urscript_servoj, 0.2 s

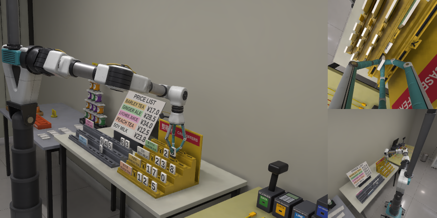R joints 63 84 -79 89 87 -75 20, 432 -656 170, -2 0 -100, 97 -26 -2, 4, tips 0 -12 199, 6 3 198, -5 3 199. Torso joints 523. Base. Camera -898 -1525 774, 79 56 -24, 59 -80 6
servoj([1.0988, 1.4657, -1.3802, 1.5549, 1.5205, -1.3084, 0.3504])
rq_move(249)
set_thumb([0.000, -0.012, 0.199])
set_index([0.006, 0.003, 0.198])
set_middle([-0.005, 0.003, 0.199])
set_torso([0.523])
set_base([0.000, 0.000, 0.0000])

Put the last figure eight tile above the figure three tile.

servoj([1.0941, 1.4673, -1.3813, 1.5511, 1.5314, -1.2998, 0.3511])
rq_move(255)
set_thumb([0.000, 0.001, 0.195])
set_index([0.003, -0.006, 0.195])
set_middle([0.001, -0.008, 0.195])
